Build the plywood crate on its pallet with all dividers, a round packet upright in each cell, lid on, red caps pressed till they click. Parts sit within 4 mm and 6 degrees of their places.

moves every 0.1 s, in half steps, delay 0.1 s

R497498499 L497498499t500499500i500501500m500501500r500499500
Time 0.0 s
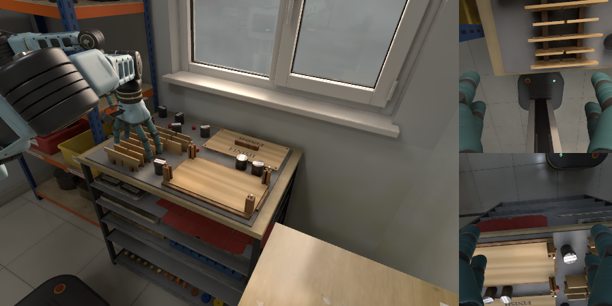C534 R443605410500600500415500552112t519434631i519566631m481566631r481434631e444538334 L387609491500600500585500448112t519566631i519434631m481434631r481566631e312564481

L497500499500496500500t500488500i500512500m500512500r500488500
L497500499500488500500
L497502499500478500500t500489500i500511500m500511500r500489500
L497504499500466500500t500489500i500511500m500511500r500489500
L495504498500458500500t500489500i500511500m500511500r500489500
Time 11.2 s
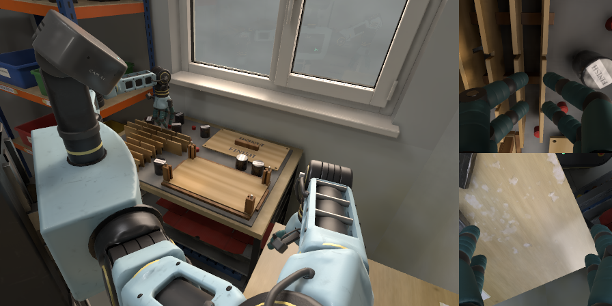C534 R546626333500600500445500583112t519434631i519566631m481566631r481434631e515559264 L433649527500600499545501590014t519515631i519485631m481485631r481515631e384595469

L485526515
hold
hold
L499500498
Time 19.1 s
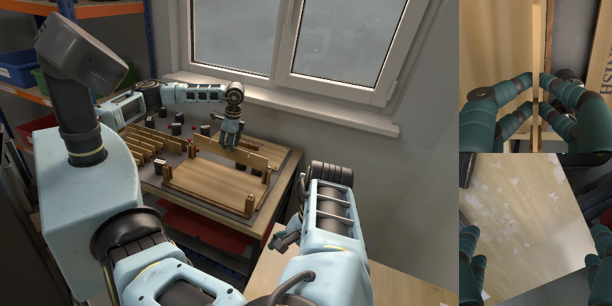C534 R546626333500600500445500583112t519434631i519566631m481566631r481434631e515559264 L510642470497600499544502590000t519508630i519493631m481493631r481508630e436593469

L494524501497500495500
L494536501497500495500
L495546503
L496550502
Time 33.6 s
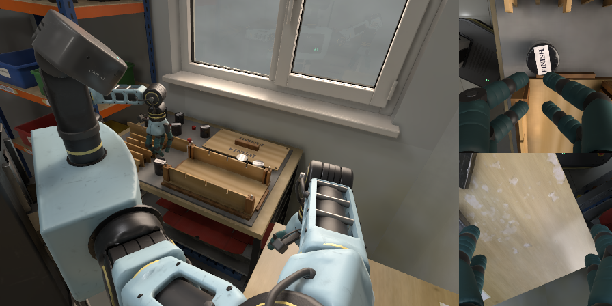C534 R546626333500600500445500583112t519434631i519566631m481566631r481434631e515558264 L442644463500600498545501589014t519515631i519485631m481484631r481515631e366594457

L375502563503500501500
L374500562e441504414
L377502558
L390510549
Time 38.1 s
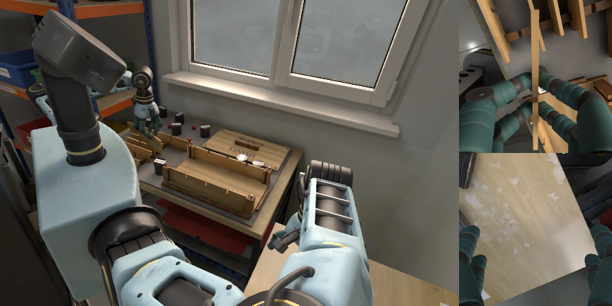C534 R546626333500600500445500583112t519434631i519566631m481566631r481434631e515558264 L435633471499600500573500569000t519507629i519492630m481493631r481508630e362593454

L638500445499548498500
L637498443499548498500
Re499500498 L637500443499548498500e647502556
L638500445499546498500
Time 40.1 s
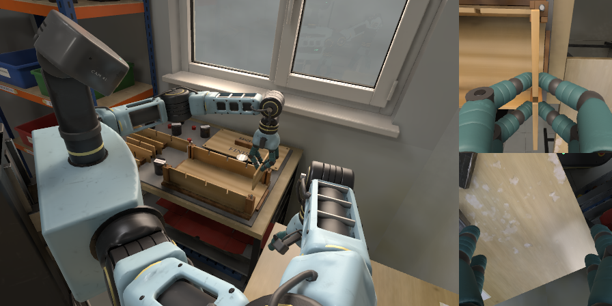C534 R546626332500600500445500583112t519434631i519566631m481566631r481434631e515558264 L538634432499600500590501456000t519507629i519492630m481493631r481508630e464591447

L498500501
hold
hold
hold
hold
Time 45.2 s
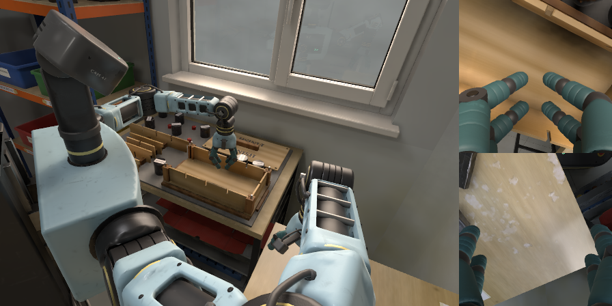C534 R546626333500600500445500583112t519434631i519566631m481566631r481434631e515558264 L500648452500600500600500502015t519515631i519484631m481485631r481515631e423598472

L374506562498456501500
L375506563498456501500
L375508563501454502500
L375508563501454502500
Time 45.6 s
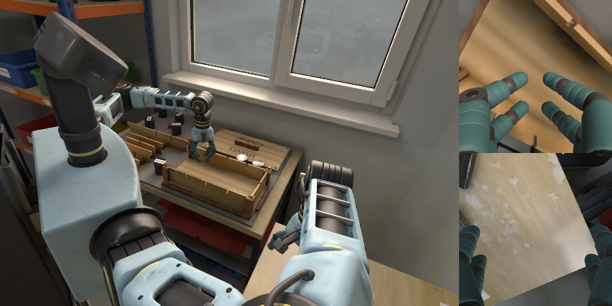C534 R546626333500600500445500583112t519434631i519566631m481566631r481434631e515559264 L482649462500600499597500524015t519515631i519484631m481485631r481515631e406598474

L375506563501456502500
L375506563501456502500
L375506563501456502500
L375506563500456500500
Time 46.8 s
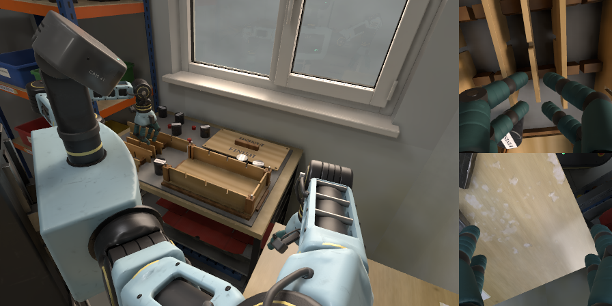C534 R546626333500600500445500583112t519434631i519566631m481566631r481434631e515558264 L422652494500600500554500584015t519515631i519484631m481485631r481515631e359591450

L462500518
hold
hold
hold
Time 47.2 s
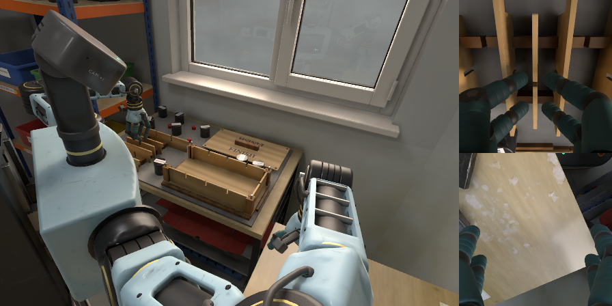C534 R546626333500600500445500583112t519434631i519566631m481566631r481434631e515558264 L413652499500600500545500589015t519515631i519484631m481485631r481515631e357591447

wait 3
L501500497
L502500495
hold
hold
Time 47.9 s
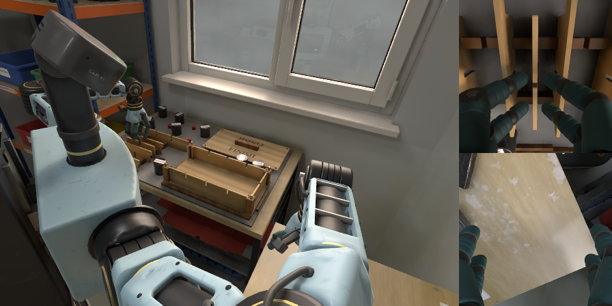C534 R546626333500600500445500583112t519434631i519566631m481566631r481434631e515558264 L413653498500600500545500589015t519515631i519484631m481485631r481515631e357591447

L499498498
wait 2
L499506498
L499516498
L499526498499498498500
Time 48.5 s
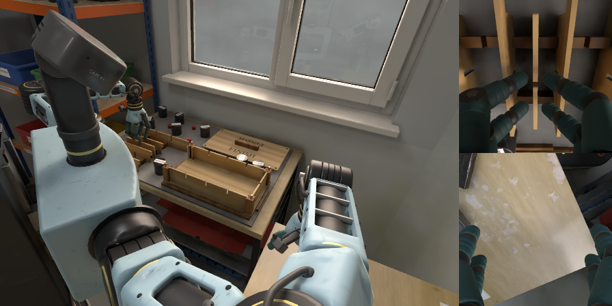C534 R546626333500600500445500583112t519434631i519566631m481566631r481434631e515558264 L413653498500600500545500589015t519515631i519484631m481485631r481515631e357591447

L497532499
L497532499
L499528498
L499518498
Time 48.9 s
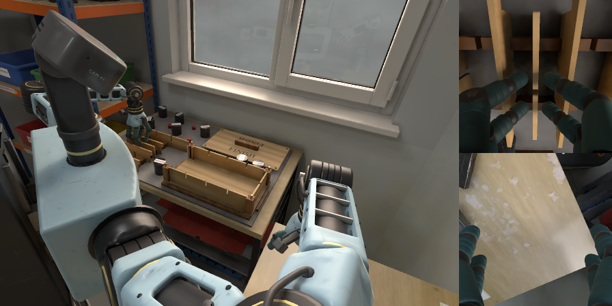C534 R546626333500600500445500583112t519434631i519566631m481566631r481434631e515558264 L413658498500600499544500590015t519515631i519484631m481485631r481515631e357591448

hold
hold
L498498496
hold
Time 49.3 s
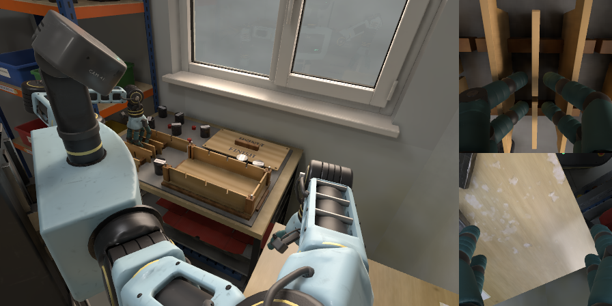C534 R546626333500600500445500583112t519434631i519566631m481566631r481434631e515558264 L413660498500600499544500590015t519515631i519484631m481485631r481515631e357591448

hold
L499500498t500496500i500506499m500505500r500496500
hold
Lt500496500i500506500r500496501
L499498498t500496500i500504500m500505500r500496500
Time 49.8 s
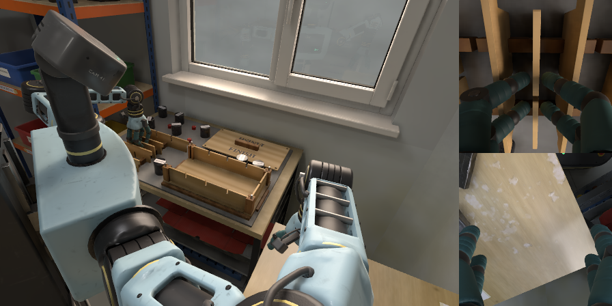C534 R546626333500600500445500583112t519434631i519566631m481566631r481434631e515558264 L413660498500600499544500590009t519513631i519488631m481488631r481513631e357591448

L499496498t500496500i500504500m500505500r500496500
L499492498t500498500i500501500m500505500r500495500
L499480498t500495497i500509496m500509496r500491496
L499460498t500484491i500526485m500525485r500475485
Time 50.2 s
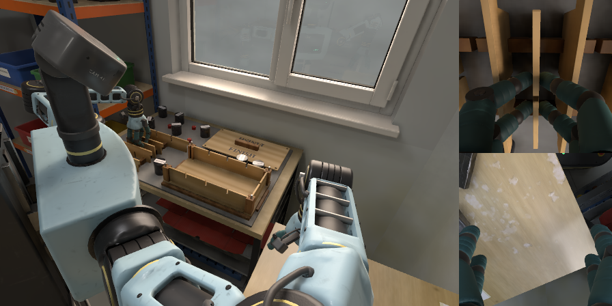C534 R546626333500600500445500583112t519434631i519566631m481566631r481434631e515558264 L413660498500600500544500590004t519510631i519490632m481491632r481510632e357591448

L501430497500502500500t500475484i500538471m500537471r500463471e495504494
L504402495500506500500t500473482i500540467m500539466r500461467e495508496
L516388487500516500500t500474483i500539468m500539467r500462468
L528388481500528500500r500462469
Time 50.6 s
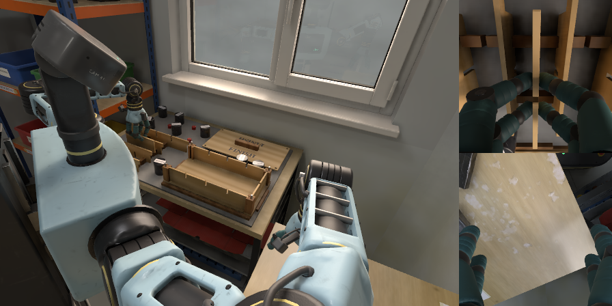C534 R546626333500600500445500583112t519434631i519566631m481566631r481434631e515558264 L414648498500600500546500589000t519508629i519493630m481493631r481508630e356591447

L540410472500538500500t500475484
L548438470500546500500
L551466468500548500500
L553484468500550500500
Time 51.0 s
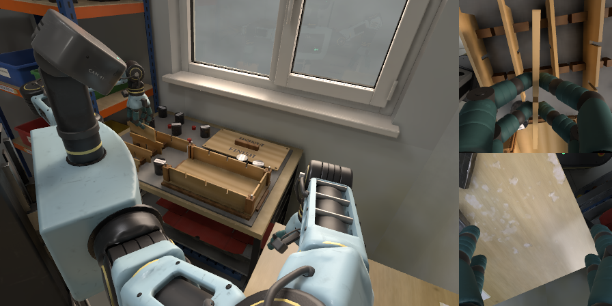C534 R546626333500600500445500583112t519434631i519566631m481566631r481434631e515558264 L420634494500600500564500577000t519508629i519493630m481493631r481508630e359591451

L550494467500548500500
L550498467500548500500
L550500467500548500500
L553500468500550500500
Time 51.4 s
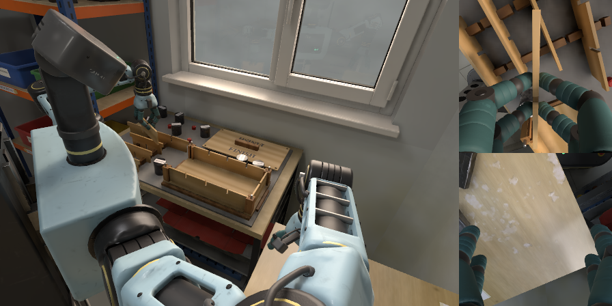C534 R546626333500600500445500583112t519434631i519566631m481566631r481434631e515558264 L429633489500600500583500556000t519508629i519493630m481493631r481508630e363591454

L553500468500550500500
L551498468499548498500
L550498467499548498500
L550498467499548498500
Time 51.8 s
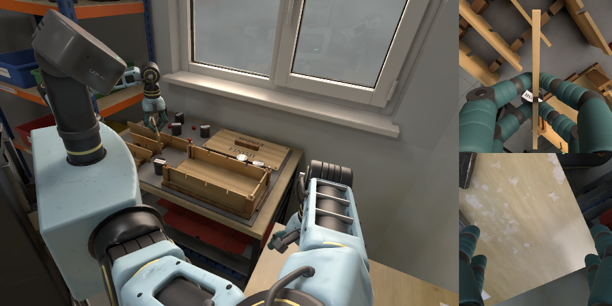C534 R546626333500600500445500583112t519434631i519566631m481566631r481434631e515558264 L437633485500600500594500534000t519508629i519493630m481493631r481508630e367592458

L550498467500548500500
L550498467500548500500
L550498467500548500500
L550500467500548500500
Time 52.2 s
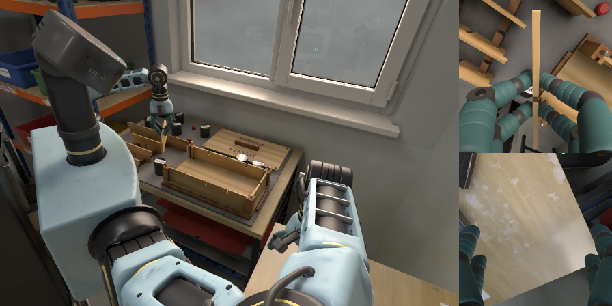C534 R546626333500600500445500583112t519434631i519566631m481566631r481434631e515558264 L446633479500600500600500503000t519508629i519493630m481493631r481508630e374593463

L551500468499548498500
L551498468499548498500
L549498469499548498500
L546500471502546499500
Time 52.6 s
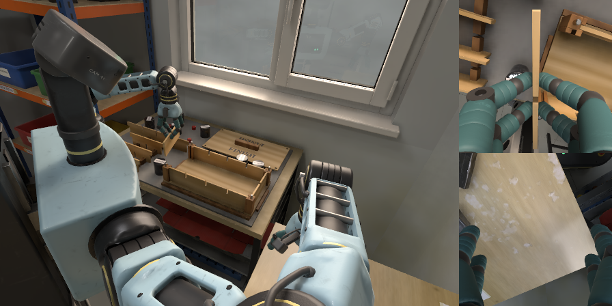C534 R546626333500600500445500583112t519434631i519566631m481566631r481434631e515558264 L454633474500600500598500479000t519508629i519493630m481493631r481508630e380593467

L535506477502536499500
L523510483500524500500
L511510490
L504504495499504498500
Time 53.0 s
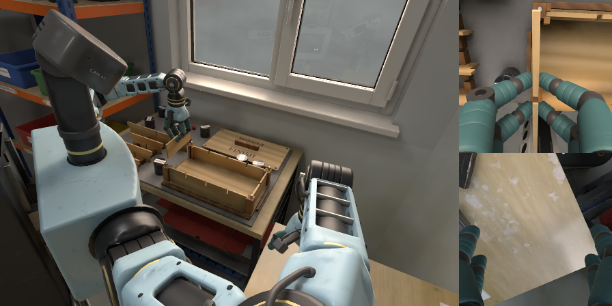C534 R546626333500600500445500583112t519434631i519566631m481566631r481434631e515558264 L461634470499600500590501456000t519508629i519493630m481493631r481508630e387595469

hold
hold
hold
L497508495506500499500
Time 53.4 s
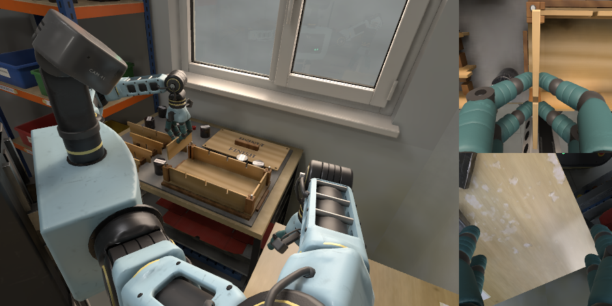C534 R546626333500600500445500583112t519434631i519566631m481566631r481434631e515558264 L462634470500600500590500456000t519508629i519493630m481493631r481508630e387595469

L495516491512500498500
L494522492514500497500t500476485r500462468
L496522493
L496522497
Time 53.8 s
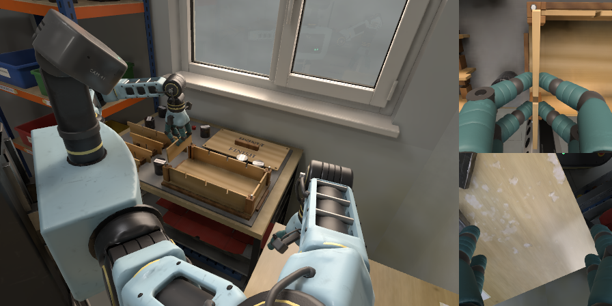C534 R546626333500600500445500583112t519434631i519566631m481566631r481434631e515558264 L461638469501600506590502456000t519508629i519493630m481493631r481508630e385595469

L499520498
L498518496
L496514493
L496510493
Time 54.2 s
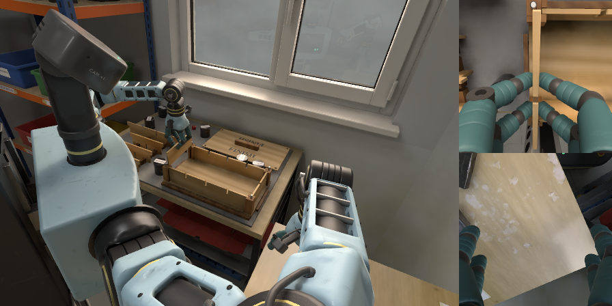C534 R546626333500600500445500583112t519434631i519566631m481566631r481434631e515558264 L461641469501600507590502456000t519508629i519493630m481493631r481508630e385595469

L497510495
L500510500498500501500
L499514503495500503500
L500520504491500505500
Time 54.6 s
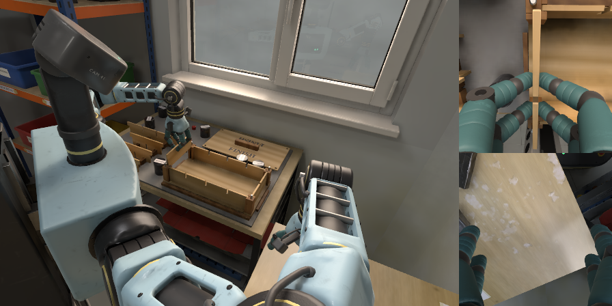C534 R546626333500600500445500583112t519434631i519566631m481566631r481434631e515558264 L461643469501600506590502456000t519508629i519493630m481493631r481508630e384595469

L501526506491500505500
L503536505491500505500
L502544504493500504500m500539466
L501550502
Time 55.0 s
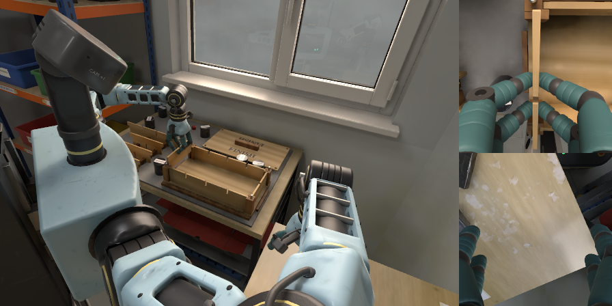C534 R546626333500600500445500583112t519434631i519566631m481566631r481434631e515558264 L461648469498600501590502456000t519508629i519493630m481493631r481508630e386596469

L500548500
L499540498
L499528498
hold
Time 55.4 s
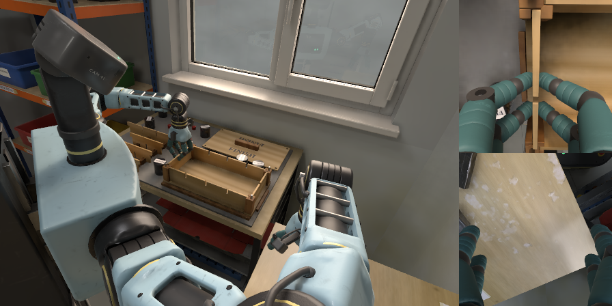C534 R546626333500600500445500583112t519434631i519566631m481566631r481434631e515558264 L462655470497600500590502456000t519508629i519493630m481493631r481508630e386598469

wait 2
Lt500482490i500532477m500532476r500469478
L499496498t500493497i500512494m500512494r500488494
L499480498t500501500i500499500m500499500r500501500
L497462499t500503500i500497500m500497500r500503500
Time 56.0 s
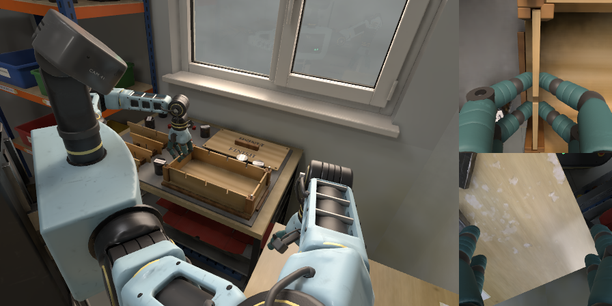C534 R546626333500600500445500583112t519434631i519566631m481566631r481434631e515558264 L462657470498600500590502456000t519508630i519492630m481492631r481508630e386598469

L492446506500494500500t500504500i500496500m500496500r500504500
L487442514500486500500
L477458530500474500500
L469480544500462500500i500498500m500497500r500501500
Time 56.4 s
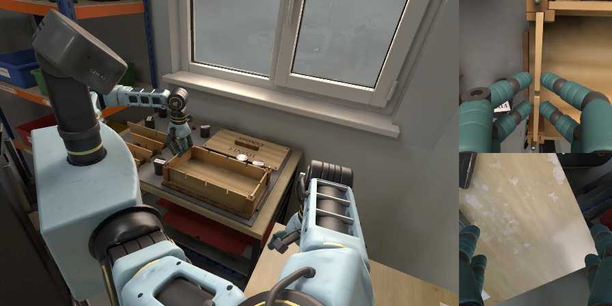C534 R546626333500600500445500583112t519434631i519566631m481566631r481434631e515558264 L461649471498600500591502458008t519513630i519488631m481488631r481512631e386597469

L461496555500454500500t500501501i500498500r500502500
L458504558502450499500i500498500
L458506558502450499500t500502501i500498500
L457506556502450499500m500499500
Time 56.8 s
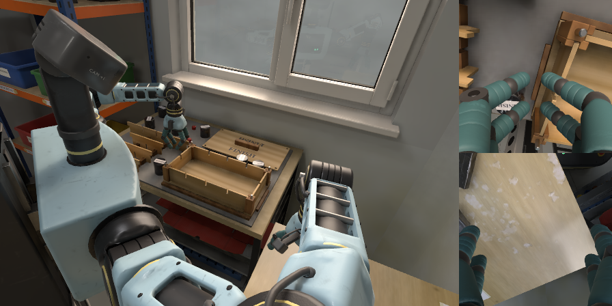C534 R546626333500600500445500583112t519434631i519566631m481566631r481434631e515558264 L454647480498600499599501485012t519514631i519486631m481486631r481514631e380595466

L457506556502450499500r500501500
L460506557502450499500
L458506558500450500500
L460506557500452500500
